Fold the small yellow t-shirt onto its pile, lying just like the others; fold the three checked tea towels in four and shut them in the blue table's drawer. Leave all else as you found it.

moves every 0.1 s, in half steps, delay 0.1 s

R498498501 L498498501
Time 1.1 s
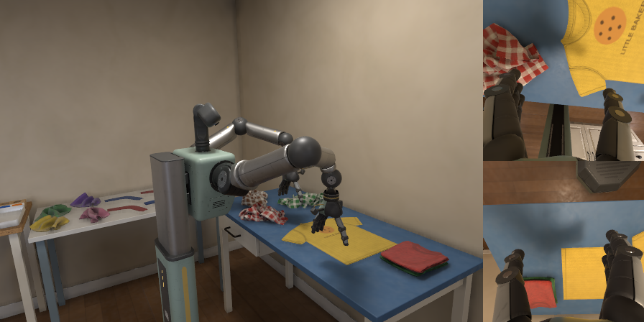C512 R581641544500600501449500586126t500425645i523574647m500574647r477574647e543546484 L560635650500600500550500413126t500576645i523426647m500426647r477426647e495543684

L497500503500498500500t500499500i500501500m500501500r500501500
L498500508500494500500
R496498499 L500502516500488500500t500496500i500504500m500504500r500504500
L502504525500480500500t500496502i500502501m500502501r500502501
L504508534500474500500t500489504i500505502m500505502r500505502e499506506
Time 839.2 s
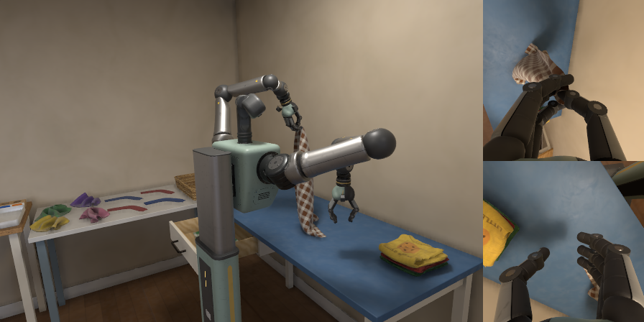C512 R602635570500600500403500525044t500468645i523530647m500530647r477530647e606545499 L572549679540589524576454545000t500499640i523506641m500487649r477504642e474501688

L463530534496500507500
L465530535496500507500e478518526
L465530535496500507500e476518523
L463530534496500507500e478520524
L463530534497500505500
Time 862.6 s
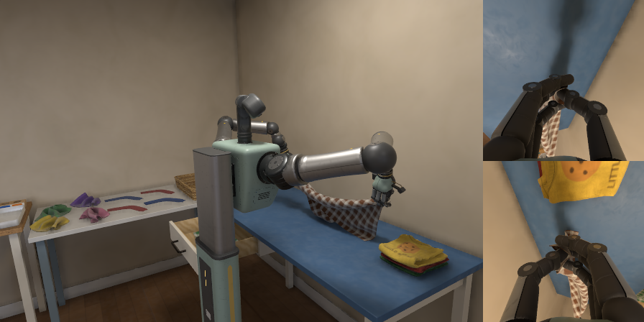C512 R647624576517593533415531458000t500498641i523497641m500514648r477502643e600555486 L571624703537593499579469553000t500498640i523506641m500487649r477504642e473545723

R463530481494498507500 L464530479496502509500
R463530481494498507500 L464530479496502509500
R462532479494498509500 L464530479496502509500
R464528479494498509500 L464528479496502509500
R464528479492498508500 L464530479496502509500
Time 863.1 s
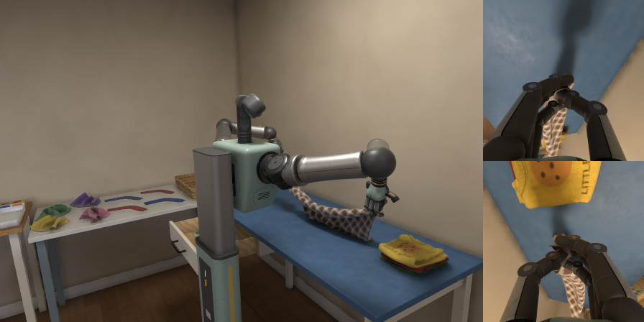C512 R637633570509596528414522454000t500498641i523497641m500514648r477502643e599557484 L561633697528596495582479553000t500498640i523506641m500487649r477504642e472548724

R464530479492498506500 L464530479498502510500
R464530479494498507500 L464530479498502510500
R464530479494498509500 L462530479496502509500
R462528479494498509500 L464530479496502509500e501524506
R461528481494498509500 L464530479496502509500
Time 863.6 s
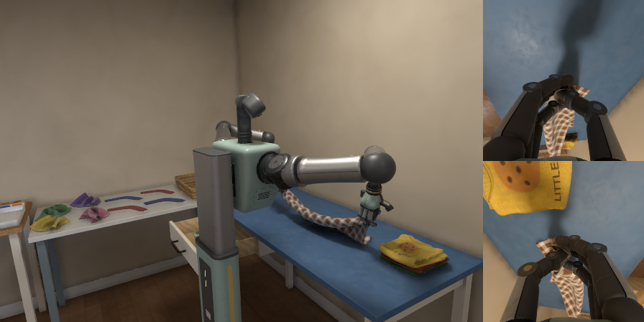C512 R627642564502598522413513452000t500498641i523497641m500514648r477502643e598561482 L552642692520598491584488552000t500498640i523506641m500487649r477504642e471552725

R463530481494498507500 L464530479496502509500
R464528479494498507500 L463528481498502510500
R464528479492498508500 L464528479498502510500
R464530479492498508500 L464528479496502509500
R464530479494498509500 L464528479496502509500
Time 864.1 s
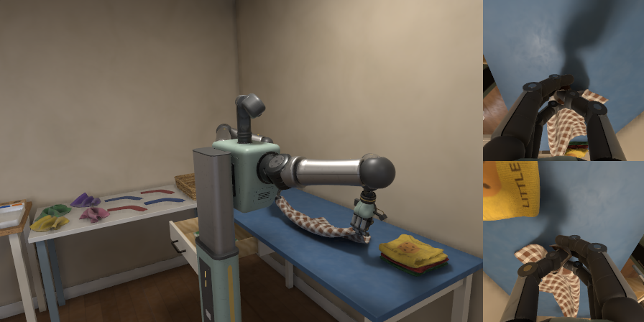C512 R618649560495599516414504450000t500498641i523497641m500514648r477502643e597564481 L543649687512599488586496551000t500498640i523506641m500486649r477504642e471556726

R462528479494498509500 L462530479495502511500
R462528479494498507500 L462530479495502511500
R464528479492498506500t500514492 L464528479496500509500
R464528479492498508500 L464528479498500510500e505522505
R467524482494500507500e501516502 L468526480498502510500
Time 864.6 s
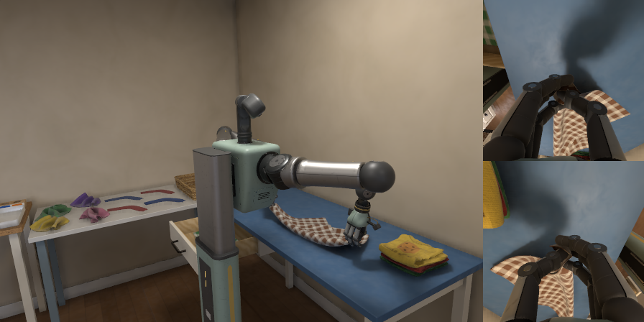C512 R609658554488599510415494448000t500499641i523497641m500514648r477502643e597566480 L533657681502599485586506550000t500498640i523506641m500487649r477504642e472560727

R471522485494500507500 L471522483496502507500
R478516487i500499500r500496498 L478514489
R487508493t500514491 L485508492499500504500
R493502496500500502500 L493504496
Rm500481493r500496499
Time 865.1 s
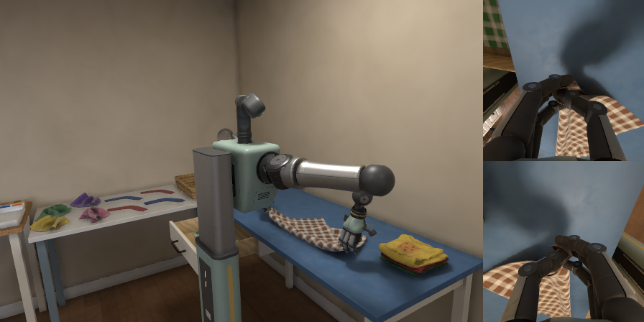C512 R604662551484598507415490449000t500499641i523496641m500514648r477502643e597569479 L529661678498599483586511549000t500498640i523506641m500487649r477504642e473562727

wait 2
Rt500515491r500496498
R498500501
R498506501
R496510501t500513492m500482493
R496512501t500505497i500505502m500487495r500501500
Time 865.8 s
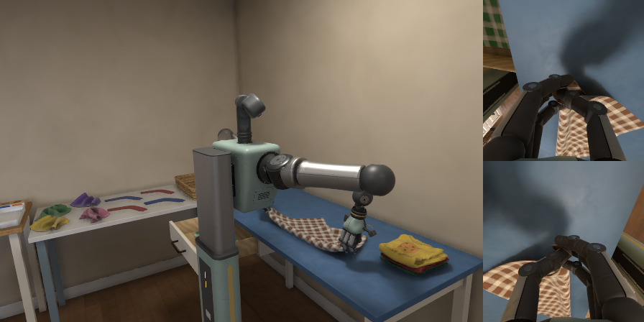C512 R604663551484598507415490449000t500499641i523496641m500514648r477501643e597569480 L529661678497598483586511549000t500498640i523506641m500487649r477504642e473562727

R498512501t500494502i500512505m500493498r500507503
R498510501t500489503i500513505m500496498r500509503
R498510500t500488503i500511503r500509503
R498510500t500489503
R498510500i500504501m500500499r500504501
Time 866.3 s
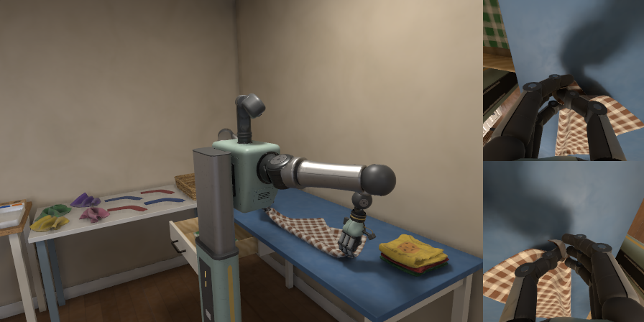C512 R604666552484598507415489449005t500488644i523510646m500511646r477511646e598569481 L529661678498598483586511549000t500498640i523506641m500487649r477504642e473562727

R496510499t500497501i500503501m500502500r500503500
R499508498t500498500i500504501m500504501r500503500
R501508496t500495500i500507500m500507501r500506500
R501506496t500492500i500509500m500510500r500509500e500510498
Rt500492500i500509500m500509500r500509500
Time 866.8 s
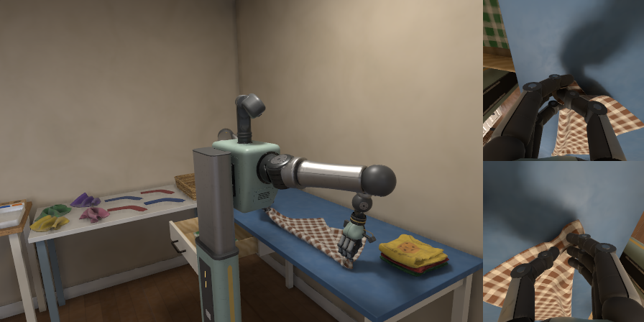C512 R604669552484598507415490448015t500483645i523516647m500515647r477516647e598571481 L529661678498598483586511549000t500498640i523506641m500487649r477504642e473562727

R499500498i500506500r500506500
hold
hold
R499488498t500498500i500501500m500501500r500501500
R501476494
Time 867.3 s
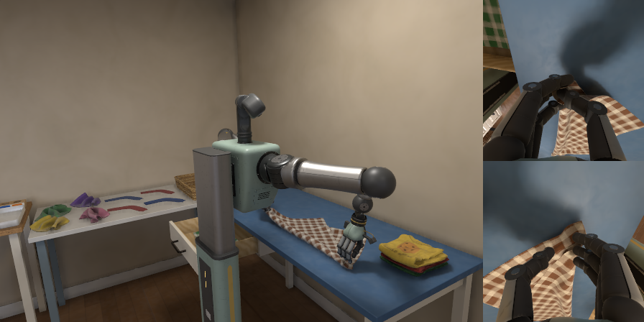C512 R604669551484598507415490449029t500476645i523523647m500523647r477523647e598571480 L529661678497598483586511550000t500498640i523506641m500487649r477504642e473562727

R506456493t500497500i500503500m500503500r500503500
R508442494500498498500t500499500i500501500m500501500r500501500
R508444500500496498500t500496500i500504500m500504500r500504500
R508456508499492498500t500499500i500501500m500501500r500501500
R506468526497488495500t500497500i500503500m500503500r500503500
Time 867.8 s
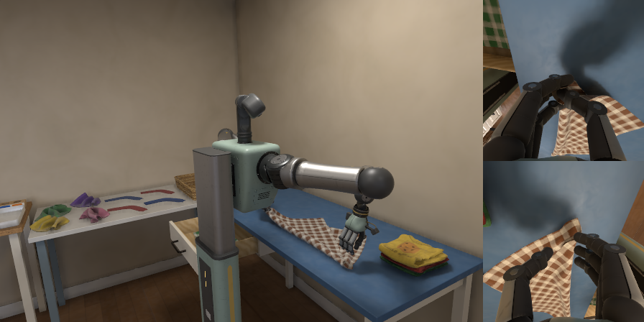C512 R606657550485599507416491447035t500473645i523526647m500526647r477526647e596569478 L529661678498599483586511549000t500498640i523506641m500487649r477504642e473562727

R504474544497484493500t500499500i500501500m500501500r500501500
R502478562498484491500t500497500i500502500m500502500r500502500
R499480576498484491500t500499500i500501500m500501500r500501500e552454574
R496482587500484492500t500498500i500502500m500502500r500502500
R497482594499484494500i500501500m500501500r500501500
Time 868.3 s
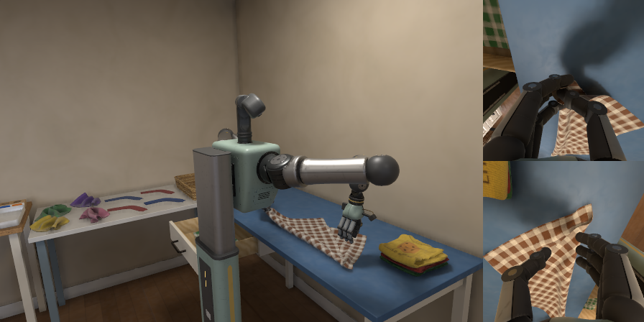C512 R608651565491600503424495435040t500471645i523528647m500528647r477528647e608559496 L529662678497599483586511549000t500498640i523506641m500487649r477504642e473563727

R495486600499484494500t500498500i500502500m500502500r500502500
R495490601498482491500t500499500i500501500m500501500r500501500
R493492599498482491500t500498500i500502500m500502500r500502500e530468618
R494492597500484492500e516456617
R495494589501484494500e506464606
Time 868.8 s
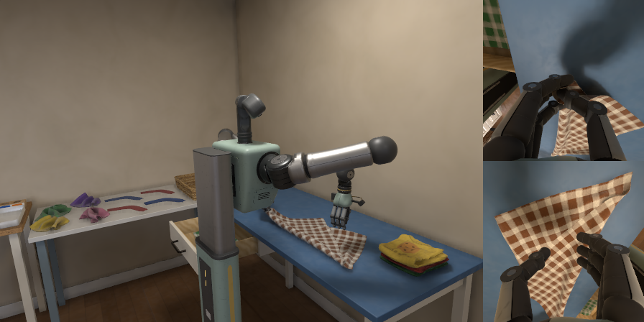C512 R606648593497600500435498424043t500469645i523530647m500530647r477530647e617550527 L529662678497598483586511549000t500498640i523506641m500487649r477504642e473562727

R497498583501482496500e503482593
R495502581500480498500e500492588
R496502579500478500500
R496504579500478502500
R495508583500478502500
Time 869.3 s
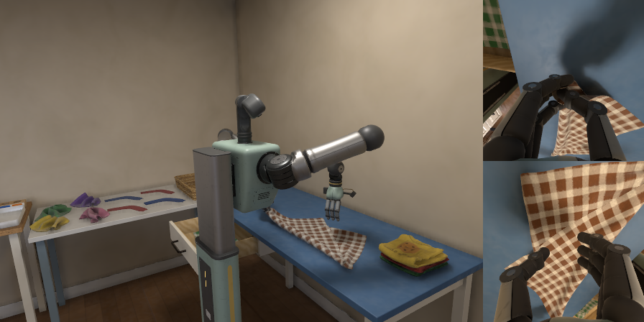C512 R605648616499600499450499413045t500468645i523531647m500531647r477531647e617547552 L529662678498598483586511549000t500498640i523506641m500487649r477504642e473563727

R493510583500478500500
R493512583502478500500
R493512581502478500500
R494516577500478500500
R494518577500478500500
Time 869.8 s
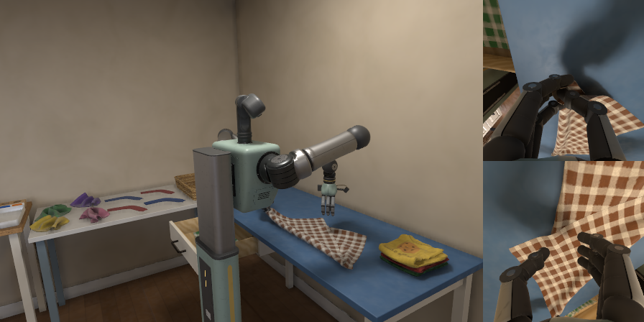C512 R604652639498600498469498405045t500468645i523531647m500531647r477531647e611550574 L529662679498598483586511549000t500498640i523506641m500487649r477504642e473563727

R495520575500478502500
R494520568500480502500
R495522567500480500500
R496528563502482500500
R497532557502486500500
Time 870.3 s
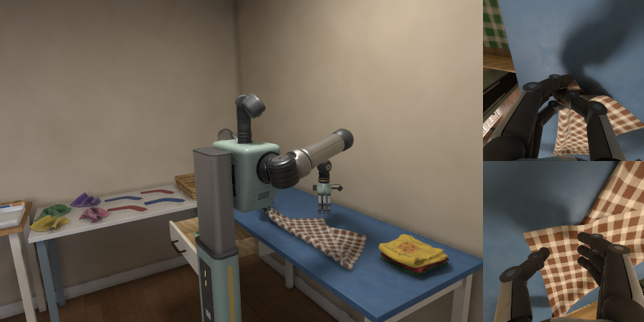C512 R602658659497600497488496401045t500468645i523531647m500531647r477531647e601557593 L529662679498598483586511549000t500498640i523506641m500487649r477504642e473562727

R497542547
R497544538
R496534524
R497520512
R500508502
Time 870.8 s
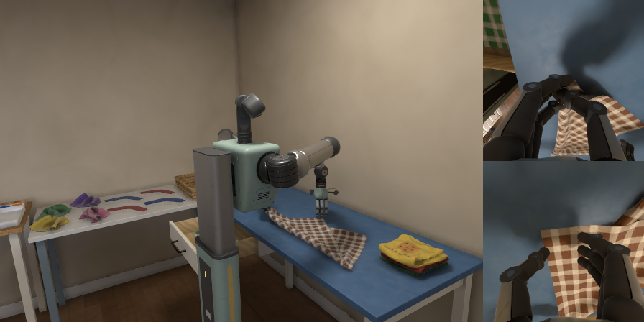C512 R601668670497600497492496400045t500468645i523531647m500531647r477531647e594565603 L529662679498598483586511549000t500498640i523506641m500487649r477504642e473562727

R499502498
hold
hold
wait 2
R501498494
hold
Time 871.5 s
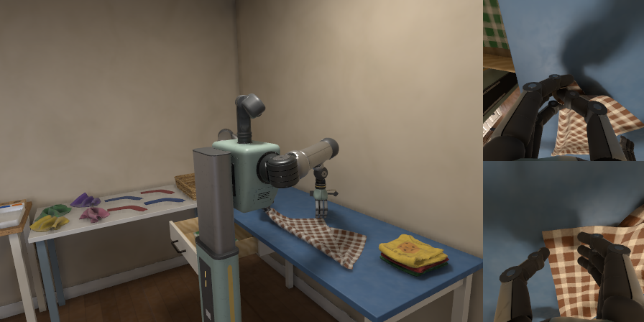C512 R601669670497600497492497400045t500468645i523531647m500531647r477531647e594566603 L529662679498598483586511549000t500498640i523506641m500487649r477504642e473562727

hold
R499498496
hold
hold
R499502498t500499500i500501500m500501500r500501500
R497506497
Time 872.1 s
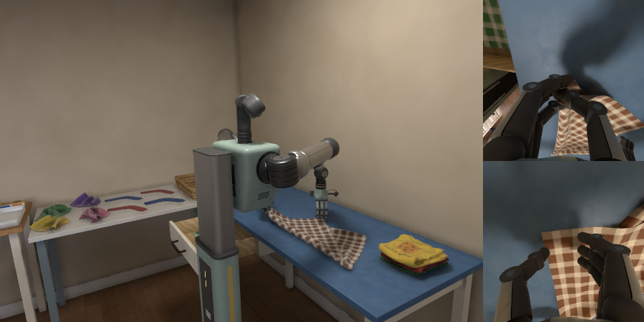C512 R602670670497600497492497400045t500468645i523531647m500531647r477531647e594566603 L529662679498598483586511549000t500498640i523506641m500487649r477504642e473562727

R495514497t500498500i500502500m500502500r500502500
R495520497t500499500i500501500m500501500r500501500
R497524497t500498500i500502500m500502500r500502500
R499524496
R499518496
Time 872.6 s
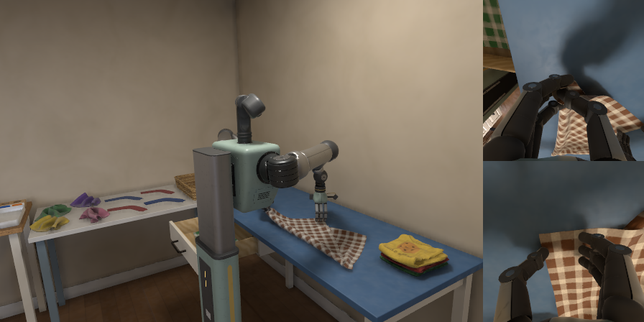C512 R601676670497600497492497400049t500466645i523533647m500533647r477533647e594570604 L529662679498598483586511549000t500498640i523506641m500487649r477504642e473562727

R499508498
R499504498t500499500
hold
R499504496t500498500
hold
Rt500499500i500498500m500498500r500498500
Rt500503500
Rt500506499i500496499m500496499r500496499
Rt500508499i500495499m500496499r500496499
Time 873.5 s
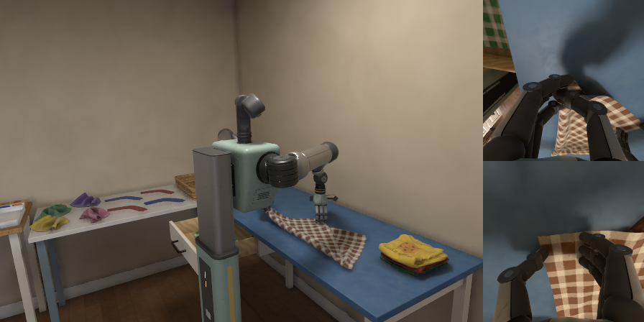C512 R601676670497600498492497400047t500467645i523533647m500532647r477532647e594570604 L529662678498598483586511549000t500498640i523506641m500487649r477504642e473562727

Rt500509498i500495499m500496499r500496499
Rt500512498i500494499m500495499r500495499
Rt500511497i500494499m500494499r500494499
Rt500509498i500494499m500494499r500494499
Rt500504500i500495500m500496500r500496500
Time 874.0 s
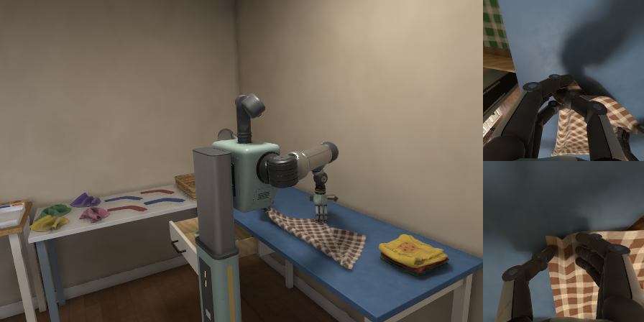C512 R601677670497600497492497400028t500480642i523526645m500525645r477525645e594571604 L529662678498598483586511549000t500498640i523506641m500487649r477504642e473562727

Rt500500502i500497501
Rt500498502r500500501
Rt500497502i500500501m500501501r500501501
R499502498t500495501m500501501
Rt500494502i500500501
Rt500496502r500499501
Rt500498501i500501500r500500501
Rt500503500i500499500m500498500r500498500
R499504498t500507498i500496499m500496499r500496498
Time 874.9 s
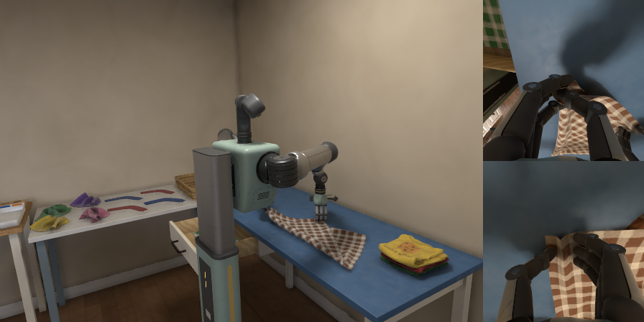C512 R601676670497600497492497400025t500480644i523524646m500523646r477523647e594570604 L529662678498598483586511549000t500498640i523506641m500487649r477504642e473562727

Rt500509497i500495499m500495499r500494498
Rt500512496i500492499m500493498r500493498
hold
Rt500510497i500493499m500493499r500494499
Rt500506498i500495499r500495499
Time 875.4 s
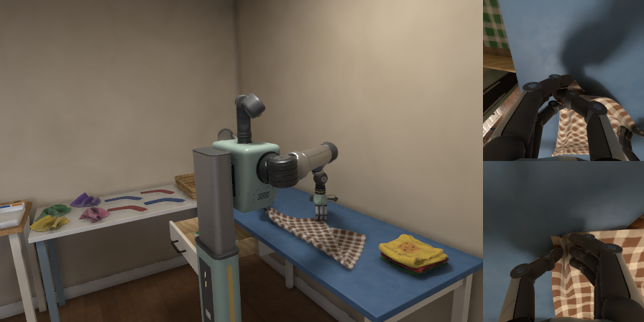C512 R601677670497600497492497400005t500492640i523516645m500515644r477515644e593571605 L529662678498598483586511549000t500498640i523506641m500487649r477504642e473562727

R499502498t500506498i500495499m500495499r500495499
Rt500503500i500496500m500496500
Rt500504499i500496500r500497500
Rm500496499
Rt500509496i500494499m500492498r500495499
hold
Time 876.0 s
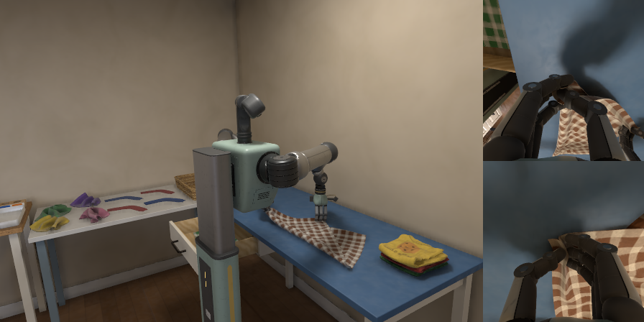C512 R601677670497600497492497400000t500495640i523510644m500513645r477509644e593571605 L529662678498598483586511549000t500498640i523506641m500487649r477504642e473562727

Rt500511494i500494498m500490497r500494498
R499504498t500512494i500495499m500489497
Rt500512494i500496499r500496499
Rm500488497
Rt500512493i500498499r500497499
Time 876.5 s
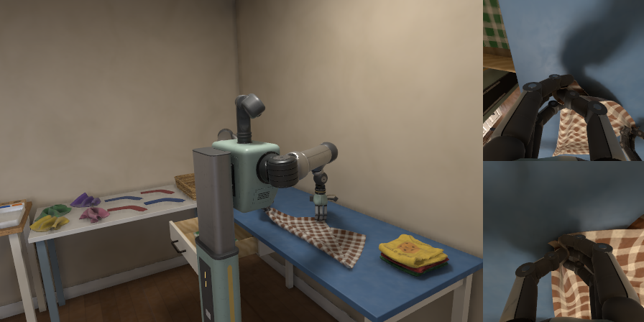C512 R601677670497600497492497400000t500497640i523504642m500513645r477504643e593571605 L529662678498598483586511549000t500498640i523506641m500487649r477504642e473562727

Rt500513493m500487496r500497499
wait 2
Ri500498500m500486496
hold
R499500496r500497499 L500498498
R499494494 L502496499
R504480493t500513493 L508492500
R508462492t500513493i500499500m500485495 L512486501
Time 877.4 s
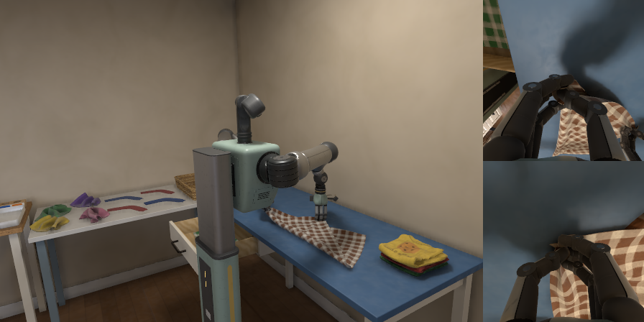C512 R601675669497600497492497400000t500499640i523501642m500514647r477502642e594570604 L530661679497598483586511549000t500498640i523506641m500487649r477504642e474562727

R513446489m500484494r500497499 L514480501
R516438485500504500500t500512493m500483494 L516476502502498499500
R518434484502508500500i500498499 L520472503505494497500
R521438480502512500500 L521468505509490498500
R523438479502516500500t500512493i500499500 L521464505511488498500
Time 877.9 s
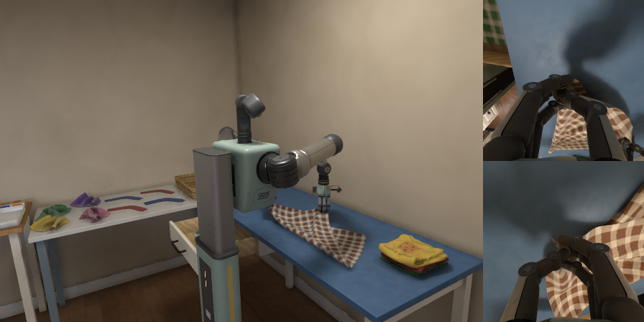C512 R607658666497600498485498401000t500500640i523500642m500515647r477500642e598559598 L535654681500599487584507555000t500498640i523506641m500487649r477504642e476559727

R524438477502518500500r500498500 L521458505511486498500
R525440473502516500500m500482494 L519456505511486498500
R525440473502516500500t500512493i500499500 L521452505513486497500
R523440473502516500500r500497499 L523452505511488496500e521464489
R521438472502516499500t500513492m500481493 L524452504509490498500e520458486
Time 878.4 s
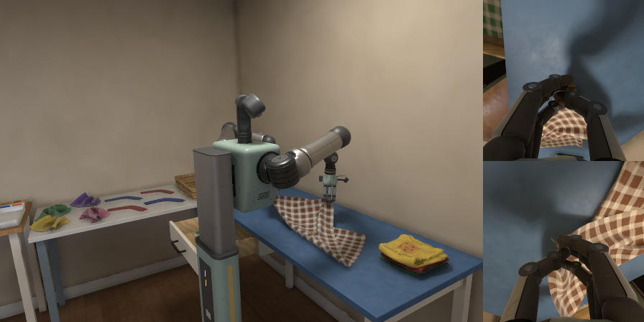C512 R613643660497600501472500404000t500500641i523499642m500515648r477500642e603550588 L541643683503600496577500564000t500498640i523506641m500486649r477504642e480551725

R519438472503514497500i500499500 L524448504507494497500e514450483
R519438474503512497500e501456469 L524446504505498497500e506454483
R519438474503512497500e497452470 L524442502503500495500e502462484
R517436471503512497500e497458469 L524440502503500495500e502458482
R515436473503510497500e500464467 L527438500503500497500e503452478
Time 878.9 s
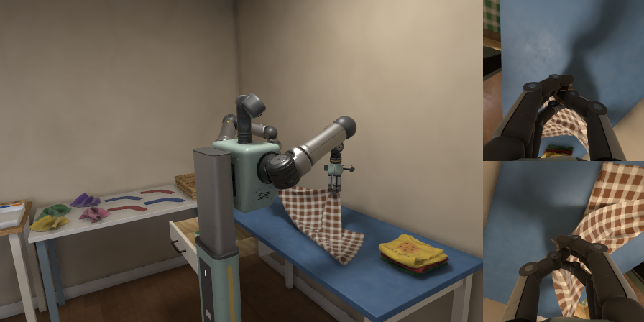C512 R619627654500600504460504408000t500500640i523499642m500515648r477498642e604538579 L547628684507600501575494566000t500498640i523506641m500486649r477504642e481539720

R517436471503510497500t500513492e493456468 L529436499503500497500e505458479
R517438471503510497500e486454470 L529436499503502495500e505466481
R517436471503512495500i500499500e488460471 L529432501e502456474
R515438473503512497500t500513492e492470471 L527434500503500497500e503452470
R517436473503512497500e490468473 L529432499503500495500e504458472
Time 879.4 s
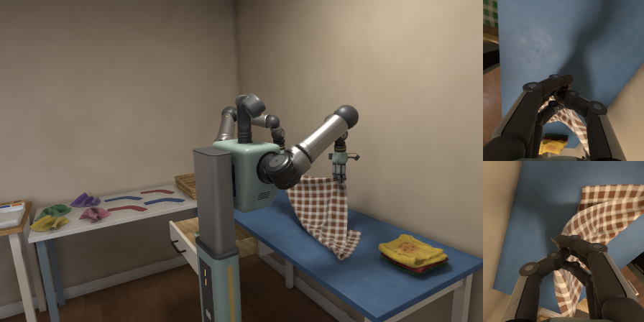C512 R623610647505600507451508413000t500501640i523498642m500515648r477498642e602527569 L555611685510599503575490565000t500498640i523506641m500486649r477504642e482526714

R513452478503508497500m500480493e488472483 L523448497e507474481
R505476489 L511474498500500498500
Rr500498500 L502494499
Rt500514492
Ri500499499
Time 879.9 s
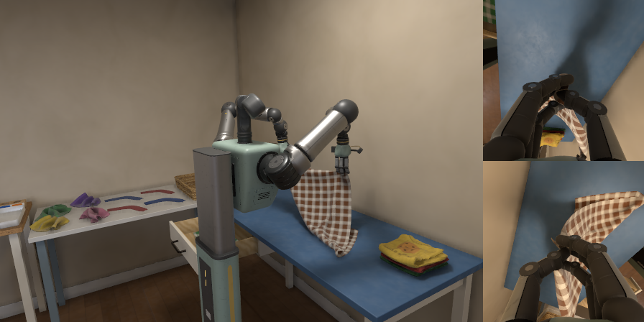C512 R625604645506599508448510415000t500501641i523498642m500515648r477497642e600523566 L559604685512599504575488565000t500498640i523506641m500486649r477504642e482523711

hold
Rt500514491m500479492r500498499
R499498496i500499500 L499498494
hold
hold
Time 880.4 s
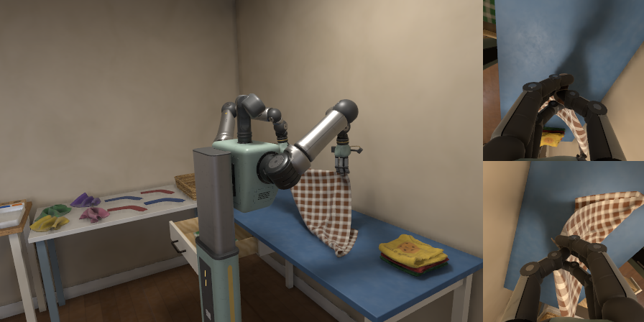C512 R625604645506599508448510415000t500501641i523497641m500515649r477497642e600523566 L559604685512599504575488565000t500498640i523506641m500486649r477504642e482523711

hold
R505474489502506499500 L511472498500500498500
R511448480503510497500e484472482 L525446500503500497500e506468473
R514436475505510495500e474460478 L531434499505502495500e505454462
R517436473506512493500e477466476 L531436499506502493500e506460464
R516438475508512494500e485474476 L531438501506502493500e508472473
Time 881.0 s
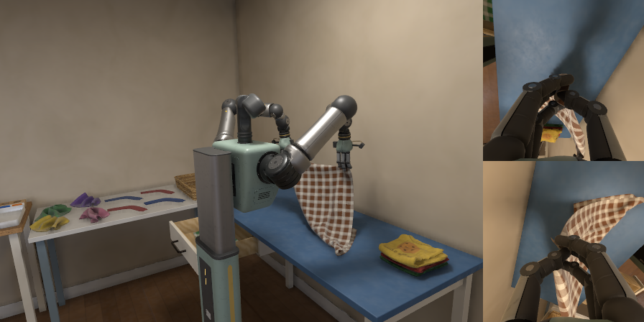C512 R629592640511599511442515420000t500501641i523496641m500515649r477497642e596516561 L565592685516599506575484564000t500498640i523506641m500486649r477504642e483515705

R517440479508510494500 L532440505506502493500e512476476
R517440479506510493500 L536440506506504491500e512476474
R515442479506512493500 L534442506506504491500e512478474
R515440481508512494500 L532440503506502491500e515480473
R515438481508510494500e473474483 L532440503506502493500e517480473
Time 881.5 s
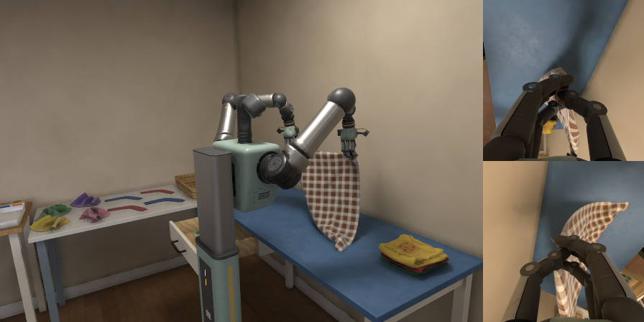C512 R633578636517597515436523426000t500501641i523496641m500515649r477497642e592510554 L574578687522597510575476561000t500498640i523506641m500486649r477504642e485509698

R515440481508510494500e470472487 L534440506506504493500e519480472
R515442481508512494500 L535442508506504491500e519480472
R516444485508512494500t500514491 L535444508506502491500
R515444487506510491500 L537444509506502491500
R515444489506510491500 L535446510506504491500
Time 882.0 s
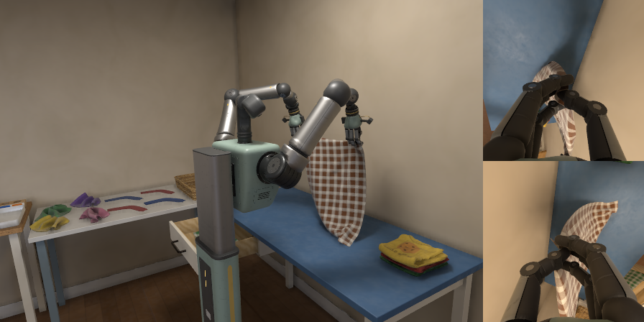C512 R638562632524595520431532435000t500501641i523496641m500515649r477497642e586504550 L584562689529595514575468558000t500498640i523506641m500486649r477504642e489504690

R512444491508512494500 L534444512506504491500
R512444493510510494500 L534444512508504492500
R514446493510510492500 L536446515508502492500
R518446494511510490500 L538446515509502490500
R517448498511510490500 L538448515509504490500
